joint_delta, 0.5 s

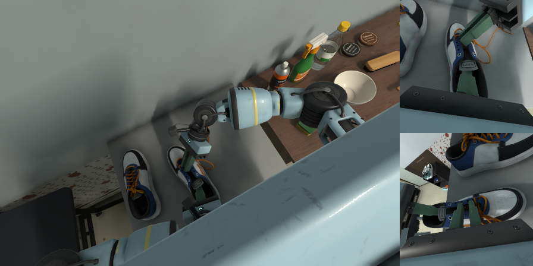R joints 94 30 -84 88 -60 62 -40, 470 -6 96, -29 70 -65, 93 4 -37, 13. L joints 107 16 -112 136 -153 90 109, 377 5 89, 65 -23 -72, -31 -95 2, 0. Torso joints 440. Base. Camera 307 -37 744, 33 -11 -94, -59 -80 -11

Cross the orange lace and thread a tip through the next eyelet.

R497493498495496502490500 L500500500500500500500501 B500500500
